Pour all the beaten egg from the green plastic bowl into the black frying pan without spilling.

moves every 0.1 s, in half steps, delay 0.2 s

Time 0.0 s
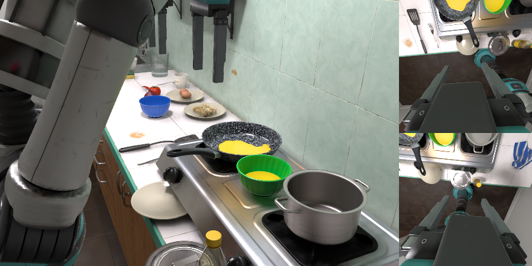C524 R507550426500600501538501408080e477517372 L476557505500600500539500408080e418528489

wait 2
L499502503
L498502507499498496500
L496504512498498494500
L493508517499498492500
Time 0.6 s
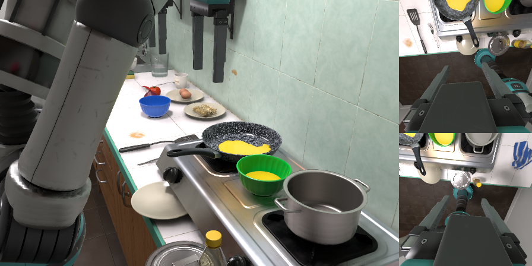C524 R507550426500600501538501408080e477517372 L476557505500600500539500408080e417528490

L492510520499498492500
L491512522499498490500
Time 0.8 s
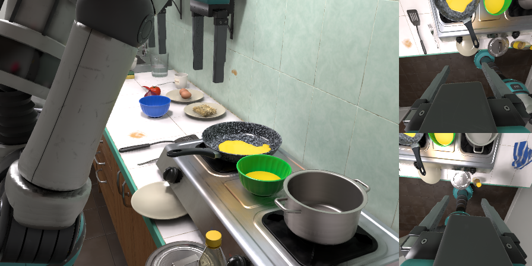C524 R507550426500600501538501408080e477517372 L475558507504600499540498408080e415530491

L490514527497496486500
L489518529497496484500e467532528
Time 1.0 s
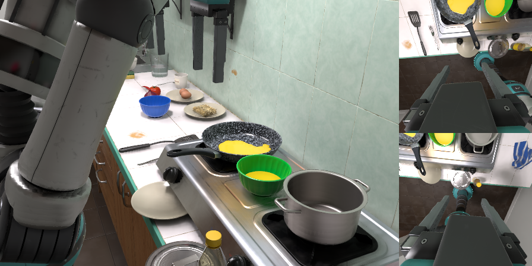C524 R507550426500600501538501408080e477517372 L474559510508600499540496409080e413531493

L489520531496496482500e466538531
L492522532495496480500e464542529
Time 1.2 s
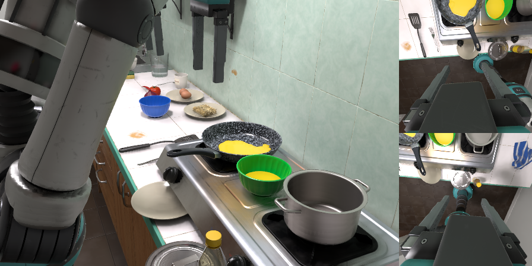C524 R507550426500600501538501408080e477517372 L473560512512599498542493409080e409535496

L494526532495496480500e464546529
L496528531497498478500
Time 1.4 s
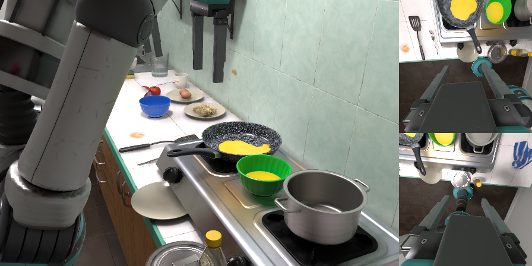C524 R507550426500600501538501408080e477517372 L472563517521598496542487410080e405539499

L500530530495498474500
L503532527495496472500
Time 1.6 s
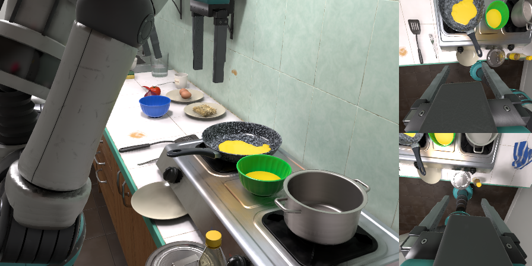C524 R507550426500600501538501408080e478517372 L471566520530595495542482411080e400545502

L506532525495496472500
L512532521496498470500
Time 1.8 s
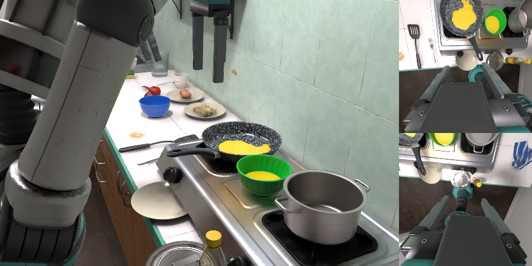C524 R507550426500600501538501408080e477517372 L472569522537593493541477412080e396552505

L517530518495498468500
L522530514495498466500
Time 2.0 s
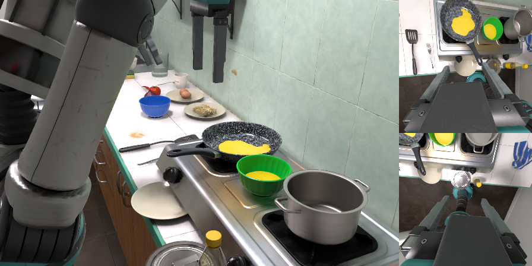C524 R507550426500600501538501408080e477517372 L473573526550586492538470413080e393561508

L525532511499502466500
L530536507506508468500
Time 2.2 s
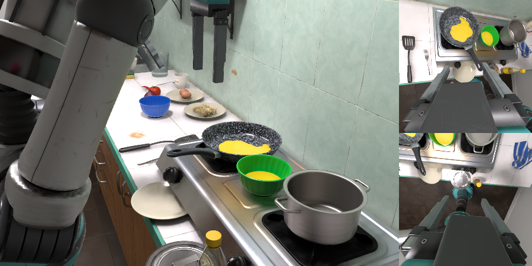C524 R507550426500600501538501408080e477517372 L475576527558581491536465414080e391571510

L534544499517516475500e515594506
L537552492532524487500e527582504
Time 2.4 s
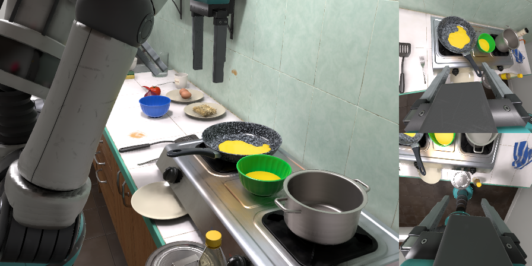C524 R507550426500600501538501408080e477517372 L479581528570571490527461412080e391582511

L540554486542534498500e539564504
L538552483547538507500e546542505
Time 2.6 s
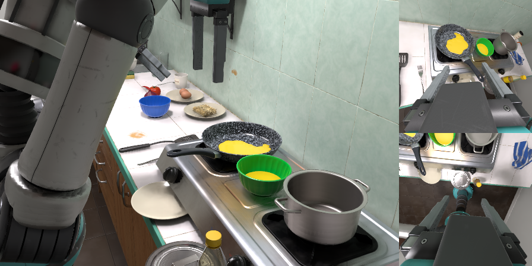C524 R507550427500600501538501408080e477518372 L483586527573567492517470406080e394592511

L539548478548538511500e548528505
L543540473544538512500e550522504
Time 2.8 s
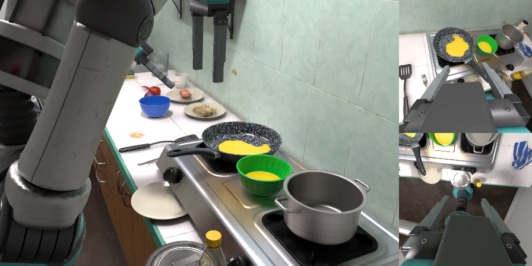C524 R507550426500600501538501408080e477517372 L486591526572569493507483402080e399597512

L552532466535534509500e556514504
L562526458525526506500
